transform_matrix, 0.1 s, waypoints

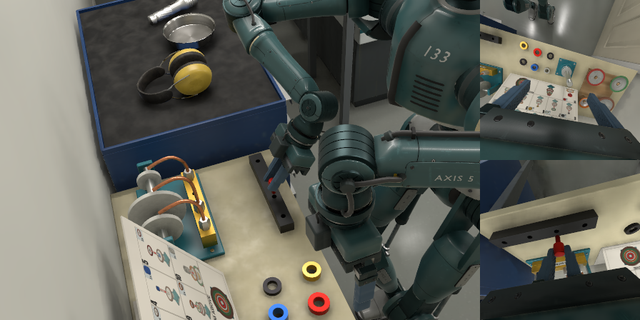R 399 -59 79, 53 -2 -85, 3 100 0, 18. L 442 344 339, 0 0 -100, 0 100 0, 110. Base. Camera 653 725 997, -16 -68 -71, -94 33 -10
right matrix: -0.850 0.034 0.526 0.399 0.027 0.999 -0.021 -0.059 -0.527 -0.004 -0.850 0.079; gripper: 0.018
left matrix: -1.000 0.000 0.000 0.442 0.000 1.000 0.000 0.344 0.000 0.000 -1.000 0.339; gripper: 0.110
base: 0.000 0.000 0.000

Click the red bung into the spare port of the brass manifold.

right matrix: -0.849 0.044 0.526 0.408 0.040 0.999 -0.020 -0.063 -0.526 0.004 -0.850 0.095; gripper: 0.000
